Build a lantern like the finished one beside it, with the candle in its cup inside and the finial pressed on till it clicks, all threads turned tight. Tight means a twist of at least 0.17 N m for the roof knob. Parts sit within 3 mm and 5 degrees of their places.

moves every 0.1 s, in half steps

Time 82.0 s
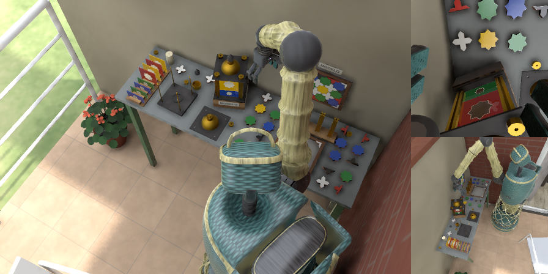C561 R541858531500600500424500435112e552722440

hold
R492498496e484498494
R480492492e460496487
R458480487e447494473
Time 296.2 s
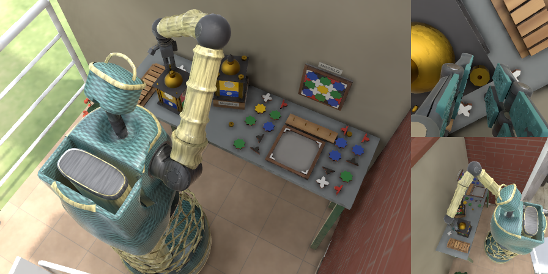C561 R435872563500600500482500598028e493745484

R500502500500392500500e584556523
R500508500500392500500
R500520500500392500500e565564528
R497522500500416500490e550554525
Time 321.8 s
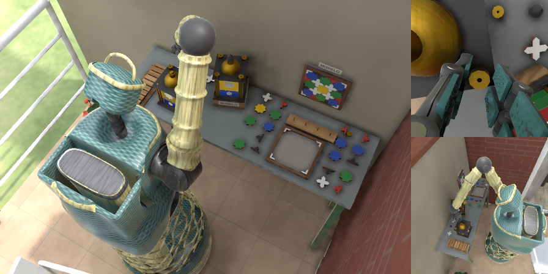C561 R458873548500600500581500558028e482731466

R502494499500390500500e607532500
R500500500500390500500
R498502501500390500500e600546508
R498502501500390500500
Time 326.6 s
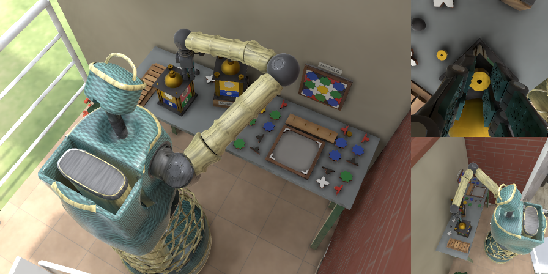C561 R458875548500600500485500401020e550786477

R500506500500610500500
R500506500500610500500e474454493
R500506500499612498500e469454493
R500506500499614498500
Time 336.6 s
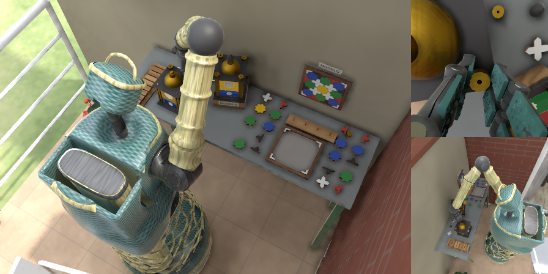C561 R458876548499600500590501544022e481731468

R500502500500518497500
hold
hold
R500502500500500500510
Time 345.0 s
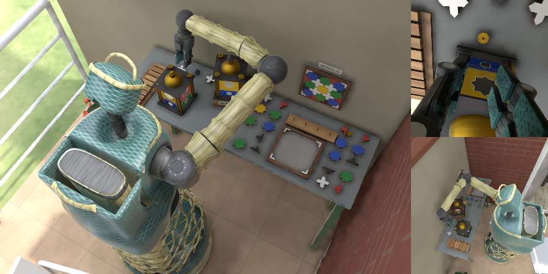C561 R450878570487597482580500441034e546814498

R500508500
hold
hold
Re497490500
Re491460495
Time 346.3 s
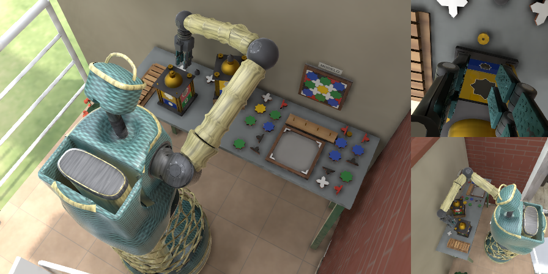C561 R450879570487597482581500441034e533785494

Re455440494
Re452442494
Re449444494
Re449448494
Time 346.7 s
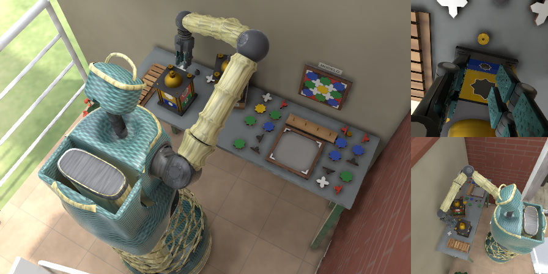C561 R450879570487597482581500441034e523772493

Re465464497
hold
hold
hold
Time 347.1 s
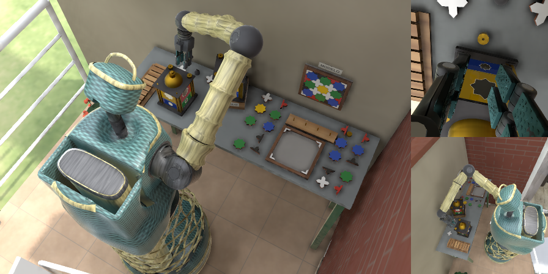C561 R451879570487597482581500441034e519767492

R500516500
R497532500
R500556500
R500574500
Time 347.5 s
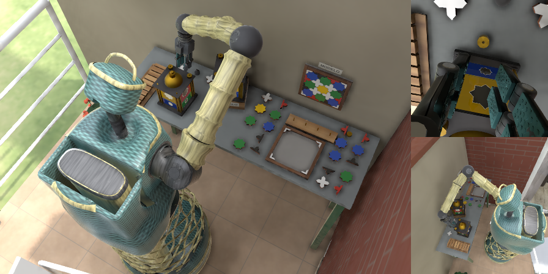C561 R450885570487597482581500441034e519770495

R500584500
R500578500
R500562500
R499542498
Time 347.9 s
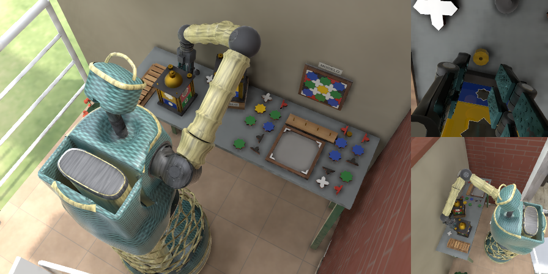C561 R451901570487597482581500441034e518777501

R499522498
hold
hold
hold
hold
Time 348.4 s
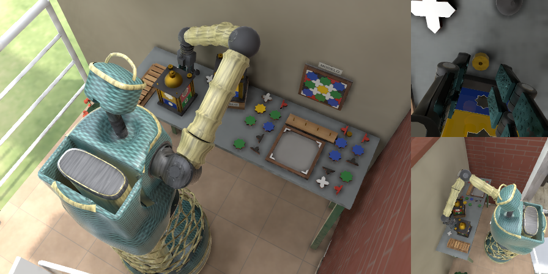C561 R450904570487598482581500441034e518778502

hold
R500514500
R500528500
R500538500
R500540500
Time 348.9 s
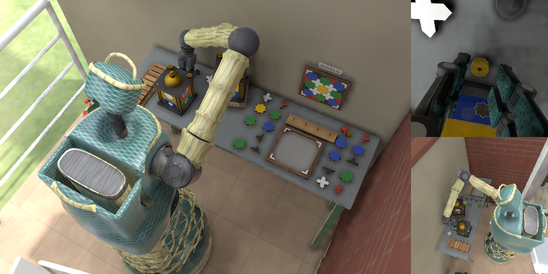C561 R451908570487598482581500441034e517781504

R497534500
R497526500
R500516500
hold
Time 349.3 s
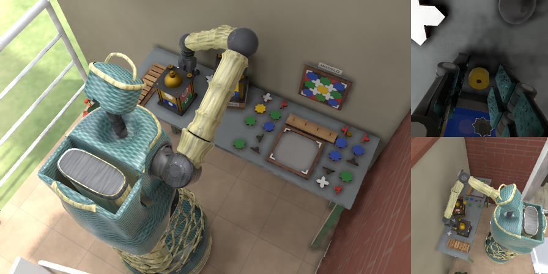C561 R450914570487597482581500441034e517784506

R500502500
R499502498500500500477
hold
hold
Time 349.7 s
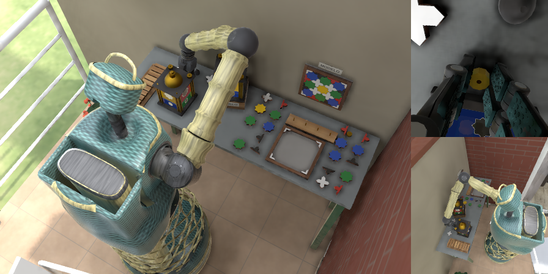C561 R450914570487597482581500441020e517784506

hold
hold
hold
R500486500
R500468500
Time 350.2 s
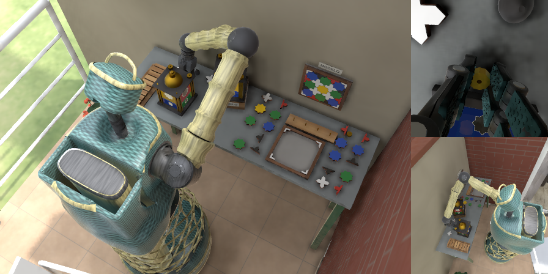C561 R451912570487598482581500441020e517783506

R500438500
R499416498
R498400501
R500398500
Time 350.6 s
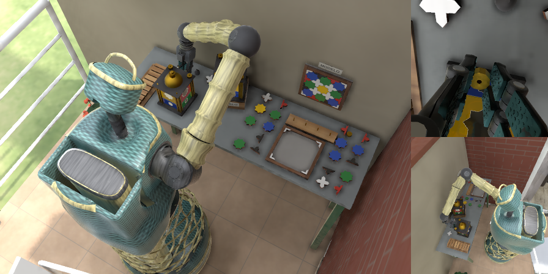C561 R450896570487598483580500441020e518774499

R500396500e506460459
R499398498e505462461
R492400493e500460462
R485404487500498500500e496460465
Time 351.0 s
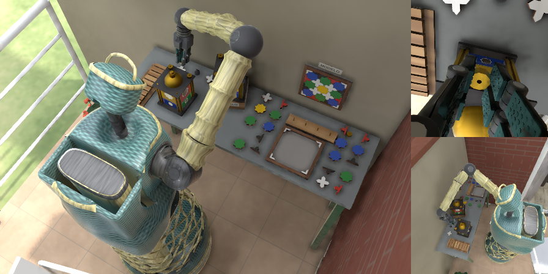C561 R449871569487598482581500441020e518765490

R477422477499482498500
R469444471497462500500
R463466466498446501500
R456478460498436501500
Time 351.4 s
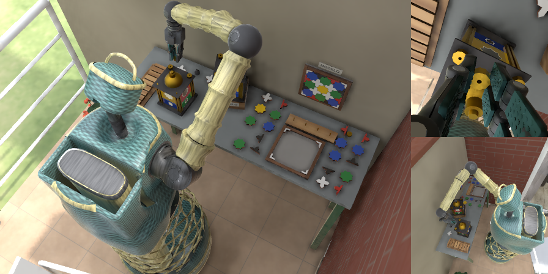C561 R443860562493598479595500468020e517760486

R453488453500432500500
R449492451500432500500
R445496449498432501500
R446498451497432500500
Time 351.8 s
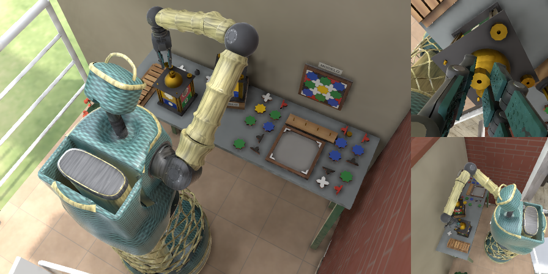C561 R431858551504597478598500520020e514760489

R451502454499434498500
R458502459500438500500
R467508467498446501500
R475518474498456501500e496518521
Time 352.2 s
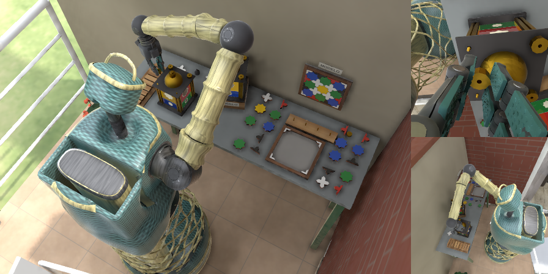C561 R423858543514597482580500560020e511761492

R477534480500474500500
R478546482
R487546487
R495540494
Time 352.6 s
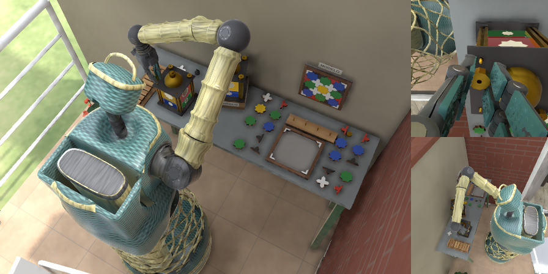C561 R419866540516597483575499566020e508764497

R500522500
hold
hold
hold
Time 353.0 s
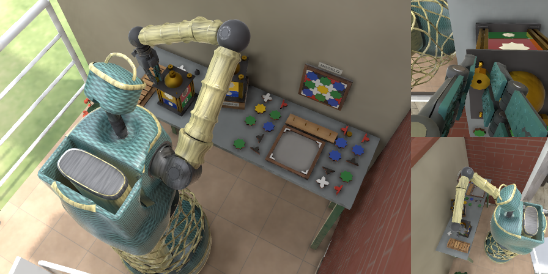C561 R419869540515597483576499565020e508765497

R500502500
Re519526511
Re533548520
R500502500498500501500e536556523
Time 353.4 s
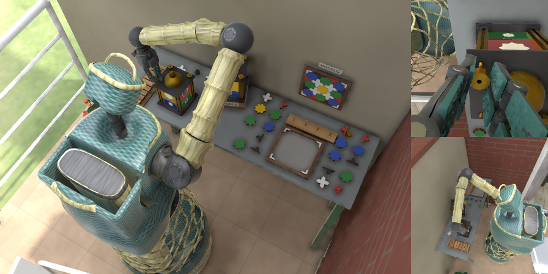C561 R420869540515597483576499565020e512770500

Re531556524
Re530556522
R500502500e527558522
Re522548518
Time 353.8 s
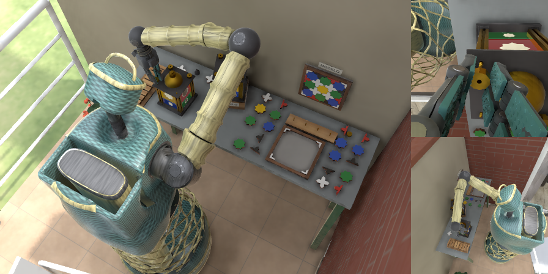C561 R420869540515597483576500565020e518782504

hold
hold
hold
hold
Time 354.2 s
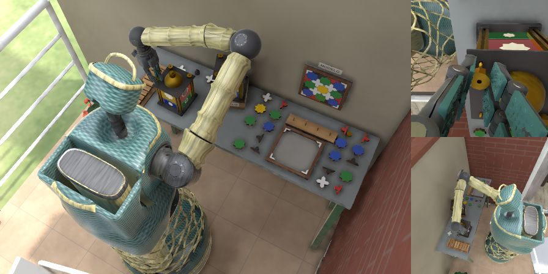C561 R419869540515597483576500565020e519785505

hold
R500508500
R499514498
R499520498
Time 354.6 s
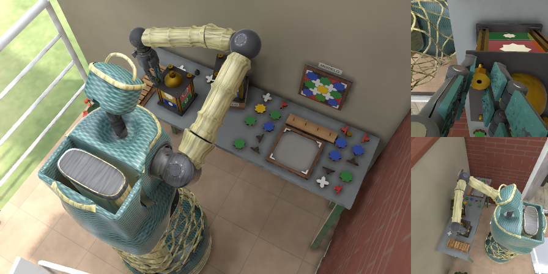C561 R420871540515597483576500565020e519785506

R500522500
R500520500500498500500e499514508
R498516501e499512508
R500514500e499508506
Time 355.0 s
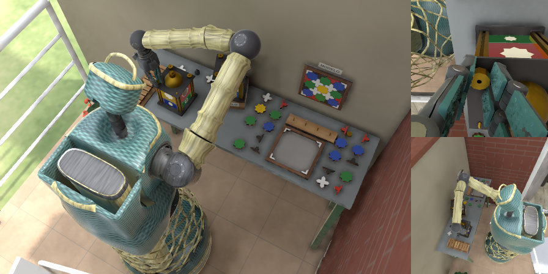C561 R419874540515597483575500566020e519788507

Re498502501
hold
hold
R502506499500500500510
R502504499500500500508
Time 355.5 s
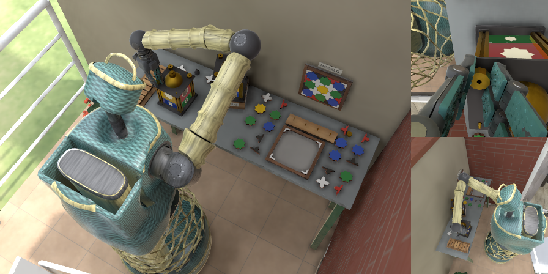C561 R419874540515597483575500566023e519788507

R500504500
hold
R500500500
R500494500
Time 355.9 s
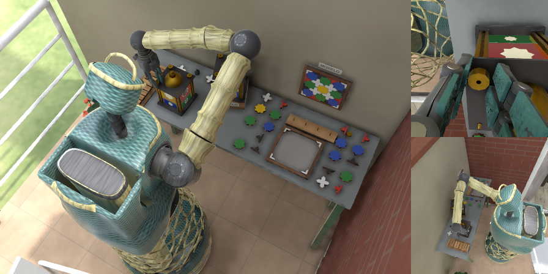C561 R420874540515597483575500566028e519788507

R500488500503500500500
R500488497511500507500
R500494497518500516500
R503498498522500521500e554512468
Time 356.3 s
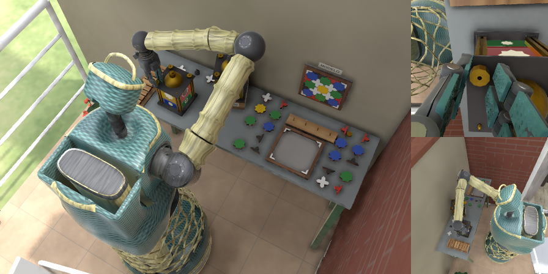C561 R420872540508599492575500566028e523786504

R505502496520498520500
R500512497514496512500
R499522498505494503489
hold
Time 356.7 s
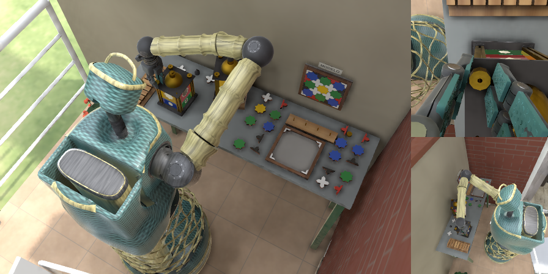C561 R420875539501600500573499568021e530789500

R498508501500498500500
hold
R500502500500506500500
R500502500500544500496e495486494
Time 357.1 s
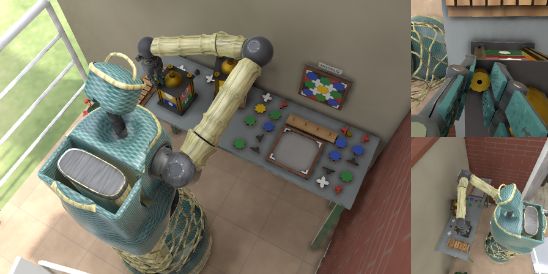C561 R420875539500600500577500564020e530789500

R500502500500584500500
R500502500500604500500e478452484
R500502500500610500500
R500502500500610500500e472444481
